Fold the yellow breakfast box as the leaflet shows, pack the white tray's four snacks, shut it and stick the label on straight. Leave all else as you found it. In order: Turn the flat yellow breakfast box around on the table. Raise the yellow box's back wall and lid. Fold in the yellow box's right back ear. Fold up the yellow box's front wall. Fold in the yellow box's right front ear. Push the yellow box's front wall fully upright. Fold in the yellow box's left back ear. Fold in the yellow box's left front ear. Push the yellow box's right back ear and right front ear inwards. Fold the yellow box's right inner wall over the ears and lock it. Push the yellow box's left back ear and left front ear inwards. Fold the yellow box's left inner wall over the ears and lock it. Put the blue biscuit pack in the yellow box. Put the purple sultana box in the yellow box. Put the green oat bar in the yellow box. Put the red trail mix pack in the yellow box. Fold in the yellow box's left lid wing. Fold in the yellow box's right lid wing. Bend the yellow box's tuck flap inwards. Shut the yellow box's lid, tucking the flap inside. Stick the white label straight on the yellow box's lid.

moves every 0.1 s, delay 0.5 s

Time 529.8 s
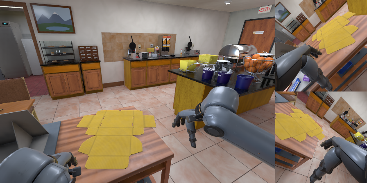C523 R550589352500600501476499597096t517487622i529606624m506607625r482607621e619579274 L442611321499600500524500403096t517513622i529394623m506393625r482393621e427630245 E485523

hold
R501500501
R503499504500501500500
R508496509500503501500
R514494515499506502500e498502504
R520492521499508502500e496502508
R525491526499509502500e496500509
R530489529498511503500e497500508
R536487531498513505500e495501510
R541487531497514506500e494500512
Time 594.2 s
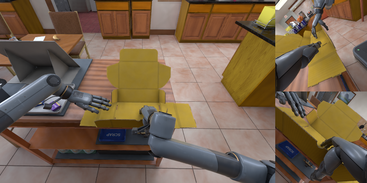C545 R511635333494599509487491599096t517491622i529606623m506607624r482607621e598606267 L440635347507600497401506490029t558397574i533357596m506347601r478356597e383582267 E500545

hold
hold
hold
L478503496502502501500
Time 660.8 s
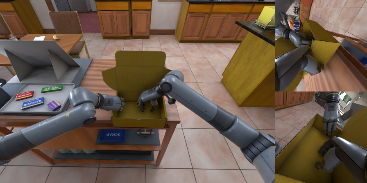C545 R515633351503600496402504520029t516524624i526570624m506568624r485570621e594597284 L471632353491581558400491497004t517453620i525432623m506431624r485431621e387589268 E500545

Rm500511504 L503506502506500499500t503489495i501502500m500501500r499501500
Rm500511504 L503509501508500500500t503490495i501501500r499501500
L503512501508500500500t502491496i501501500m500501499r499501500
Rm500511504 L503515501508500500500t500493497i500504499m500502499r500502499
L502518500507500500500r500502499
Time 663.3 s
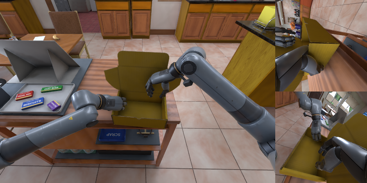C545 R529603351496600501409496541029t516524624i526570624m506570625r485570621e607590275 L474633357493577563400492499005t515455621i525434623m506433623r486432621e389591271 E500545

R517498502502508503500 L501503532
R506500502 L501503533
R501501501500501500500 L501503533
L501502532
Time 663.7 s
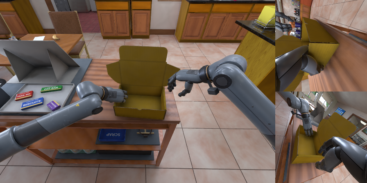C546 R548599351486598514427481566029t516524624i526570624m506570625r485570621e614592259 L474633369493577563400492499005t515455621i525434623m506433623r486432621e393590277 E500545

R500501500 L502502532500499500500
L502503533
L502503532
L501502532
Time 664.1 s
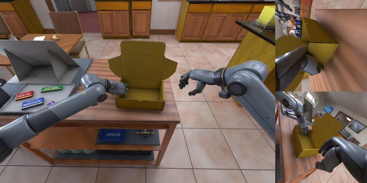C546 R558597351483597520439474575029t516524624i526570624m506570625r485570621e616594250 L474633384493577563400492498005t515455621i525434624m506433623r486432621e401588288 E500545

R500501501 L500502531
L500503525500499500500
L500503517
L500502509
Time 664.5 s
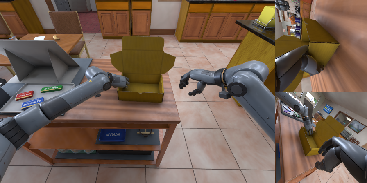C545 R558597351484597520439474575029t516524624i526570624m506570625r485570621e616594250 L475633396492577563400492497005t515455621i525434624m506433623r486432621e407587294 E500545

hold
L500503502
hold
Lt503486494i499507498m500503499
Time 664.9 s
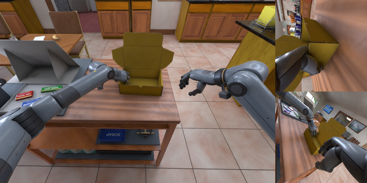C545 R558598351484597520439474575029t516524624i526570624m506570625r485570621e616594250 L475633409492577563400492497005t515455621i525434624m506433623r486432621e418583302 E500545

L499502501t501495499i500502500m500501500r500501500
Lt500501500i500499500m500499500r500499500
L499501501t500501500m500499500r500498500
Lt500502500i500498500m500498500r500498500
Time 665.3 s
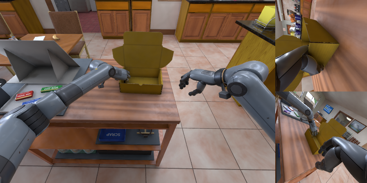C545 R558598351484597520439474575029t516524624i526570624m506570625r485570621e616594250 L476633411492577563400492497005t515455621i525434624m506433623r486432621e419583303 E500545

L499500500t500502500i500498500m500497500r500497500
L500497499t500508500i501494500m500494500r499494500
L500488498t501521502i501487501m500488501r499489500
L500478496t501527502i502482501m500484501r499487500
L500467490t501526501i502483501m500483501r499485500
L499460484t501517500i501490500m500490500r499491500e479485495
L495458479498497498500i500498500m500497500r500497500
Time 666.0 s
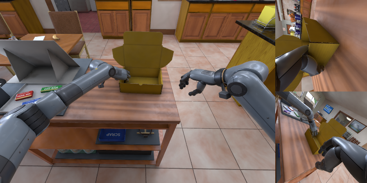C546 R558598351484597520439474575029t516524624i526570624m506570625r485570621e616594250 L475633410491577563400492496011t515458622i526431624m506430623r485429621e419583303 E500545

L488461475496493496500i500502500m500502500r500502500
L476472469493485493500t500502500i500504500m500504500r500503500
L464480465490477489500m500504500
L457486462488472486500
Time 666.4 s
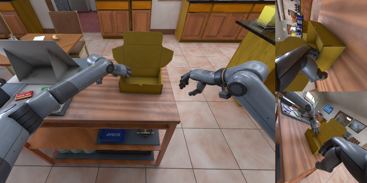C546 R558598351484597520439474575029t516524624i526570624m506570625r485570621e616594250 L475622407491577563400492496057t516485624i527412625m506412625r484414621e415581302 E500545

L455488461487470485500i500501500
L454489461487470486500
L454488461487470486500
L453489461487470485500
